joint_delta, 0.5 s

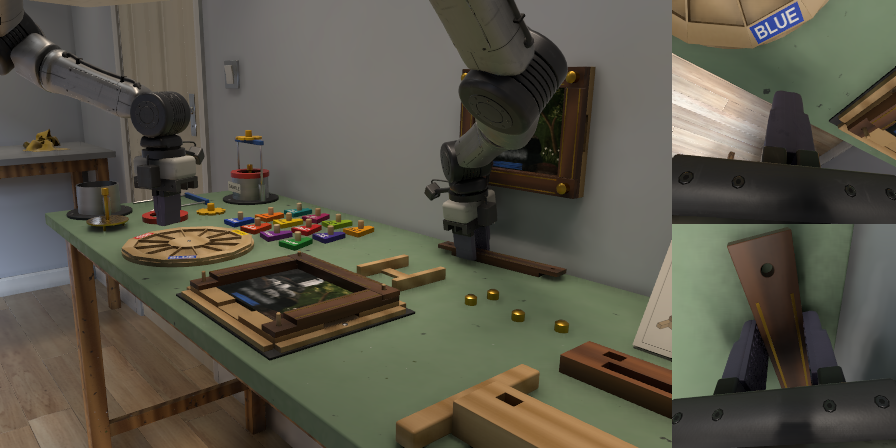R joints 45 18 -67 51 42 -62 -36, 609 -206 19, 19 -7 -98, 93 -32 20, 32. L joints 46 55 -99 125 42 -71 80, 280 230 99, 0 0 -100, 0 -100 0, 0. Torso joints 511. Base. Camera -458 -497 325, 85 47 -23, 48 -88 0

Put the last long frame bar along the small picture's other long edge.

R488576485720484396610488 L499500499499499501500500 T501 B500500500
